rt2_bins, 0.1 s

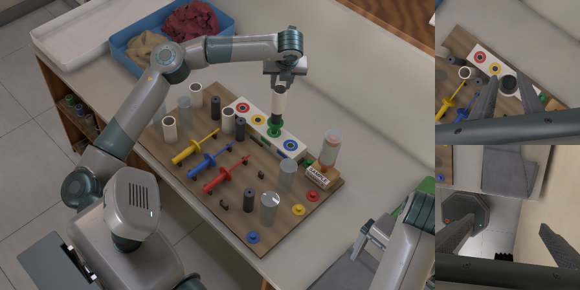R 378 -469 478, 0 0 -100, 0 -100 0, 128. L 757 155 310, 25 24 -94, 71 -71 0, 37. Base. Camera -145 -535 1461, 41 45 -80, 74 -67 0

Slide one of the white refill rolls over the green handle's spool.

0 128 128 128 128 128 128 0 128 128 117 128 128 128 182 128 128 128
